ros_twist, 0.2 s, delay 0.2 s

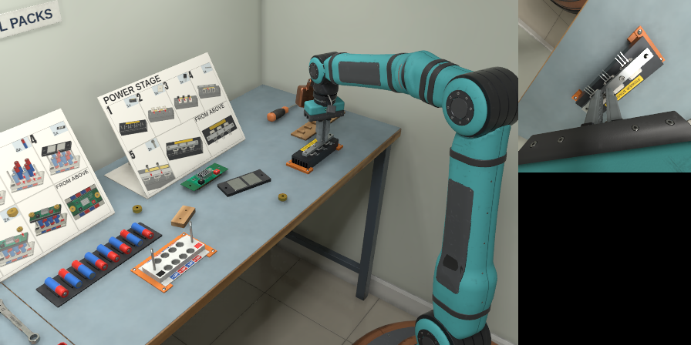R 642 204 62, 0 0 -100, -20 98 0, 8. Camera -718 566 850, 83 -10 -55, -13 -99 -1

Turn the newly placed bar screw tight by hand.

twist: {linear: {x: 0.000, y: 0.000, z: 0.000}, angular: {x: 0.00, y: 0.00, z: -2.08}}
gripper: {position: 0.000}
